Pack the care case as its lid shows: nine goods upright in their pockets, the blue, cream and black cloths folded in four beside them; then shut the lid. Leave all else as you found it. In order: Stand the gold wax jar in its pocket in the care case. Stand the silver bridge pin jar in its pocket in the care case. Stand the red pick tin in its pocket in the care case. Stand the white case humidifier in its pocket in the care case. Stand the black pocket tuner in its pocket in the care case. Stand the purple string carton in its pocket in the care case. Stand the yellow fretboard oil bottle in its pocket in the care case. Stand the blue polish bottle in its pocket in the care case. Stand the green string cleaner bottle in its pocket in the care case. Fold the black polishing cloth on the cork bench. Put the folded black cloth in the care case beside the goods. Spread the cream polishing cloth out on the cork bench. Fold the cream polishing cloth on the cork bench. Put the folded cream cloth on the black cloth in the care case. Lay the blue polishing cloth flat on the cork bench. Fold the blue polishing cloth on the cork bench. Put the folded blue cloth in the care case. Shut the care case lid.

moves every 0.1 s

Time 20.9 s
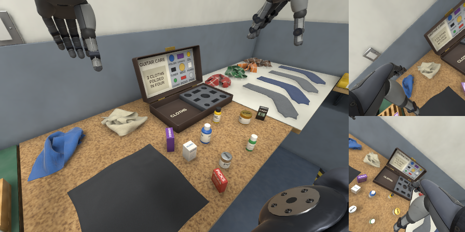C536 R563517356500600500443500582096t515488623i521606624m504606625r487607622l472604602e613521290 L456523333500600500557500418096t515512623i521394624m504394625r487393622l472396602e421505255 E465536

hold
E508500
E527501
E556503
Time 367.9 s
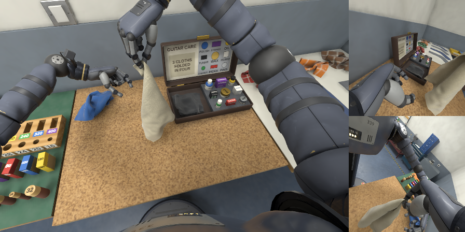C555 R480562334490599493428488431000t514541623i517552624m507545563r490543556l478542551e559558325 L453608357565564459447500415027t515482624i515425625m506456574r490459566l479461559e388581280 E492555

R502500496501483498500e493482501 L513500502500506500500
R502500496501482498500e490482501 L513499502501506500500
R501500496501483499500e490483501 L512500502501505500500i500499500
R500500497500486499500e492487500 L510502501500504500500e506501505
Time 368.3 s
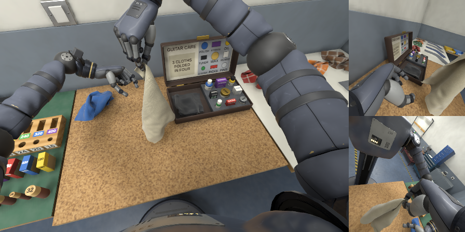C555 R481562332494600492447490416000t514541623i517552624m507545563r490543556l478542551e555551325 L458609358562564454440500420026t515482624i515425625m506456574r490459566l479461559e393581284 E492555

R501500498500490499500 L507500501500503500500e507500507
R501500499500495499500 L504500501
hold
hold
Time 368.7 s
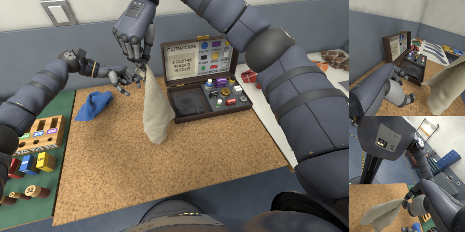C555 R481562332496600492453491412000t514541623i517552624m507545563r490543556l478542551e553549325 L460609358560564453438500421027t515482624i515424625m506456574r490459566l479461559e395581286 E492555

hold
hold
hold
hold
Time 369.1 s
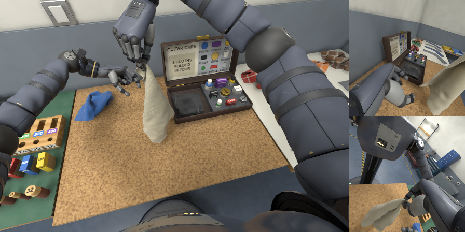C555 R481562332496600492453491412000t514541623i517552624m507545563r490543556l478542551e553549325 L460609358561564453439500421027t515482624i515424625m506456574r490459566l479461559e395581286 E492555

hold
hold
hold
hold
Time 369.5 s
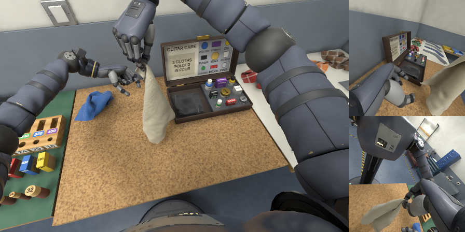C555 R481562332496600492453491412000t514541623i517552624m507545563r490543556l478542551e553549325 L460609358561564453439500421027t515482624i515424625m506456574r490459566l479461559e395581286 E492555

hold
hold
hold
hold
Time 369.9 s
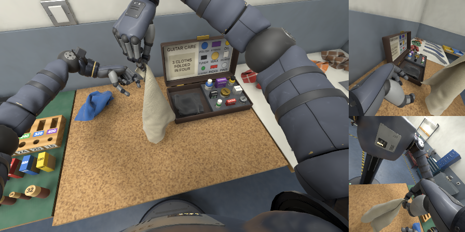C555 R481562332496600492453491412000t514541623i517552624m507545563r490543556l478542551e553549325 L460609358561564453439500421027t515482624i515424625m506456574r490459566l479461559e395581286 E492555

hold
hold
hold
hold
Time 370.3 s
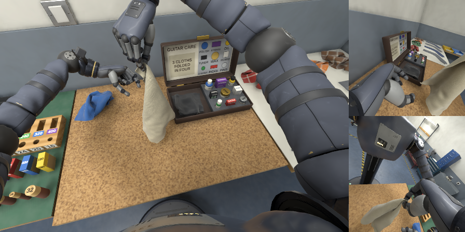C555 R481562332496600492453491412000t514541623i517552624m507545563r490543556l478542551e553549325 L460609358561564453439500421027t515482624i515424625m506456574r490459566l479461559e395581286 E492555

hold
hold
hold
hold
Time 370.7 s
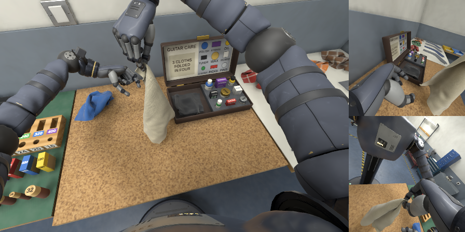C555 R481562332496600492453491412000t514541623i517552624m507545563r490543556l478542551e553549325 L460609358561564453439500421027t515482624i515424625m506456574r490459566l479461559e395581286 E492555

hold
L505501498
L510503496
L516506493
L520508491
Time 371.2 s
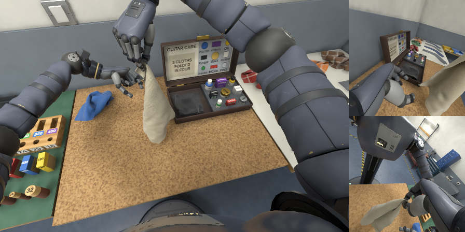C555 R481562332496600492453491412000t514541623i517552624m507545563r490543556l478542551e553549325 L463610356561564453438500421027t515482624i515424625m506456574r490459566l479461559e395583285 E492555

L522508491
L522508491
L521510490
L519511490
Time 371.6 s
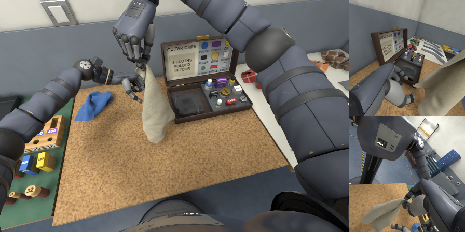C555 R481562332496600492453491412000t514541623i517552624m507545563r490543556l478542551e553549325 L473614352560564453438500421027t515482624i515424625m506456574r490459566l479461559e396586284 E492555

L517513489
L515515489
L512513491e500504497
L509509493
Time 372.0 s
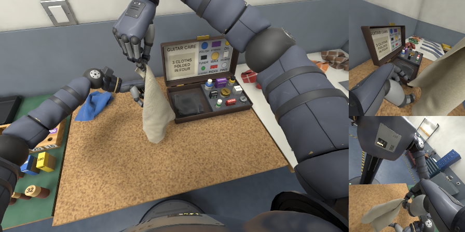C555 R481562332496600492453491412000t514541623i517552624m507545563r490543556l478542551e553549325 L479620348560564453438500421027t515482624i515424625m506456574r490459566l479461559e397589283 E492555

hold
L501502498
hold
hold
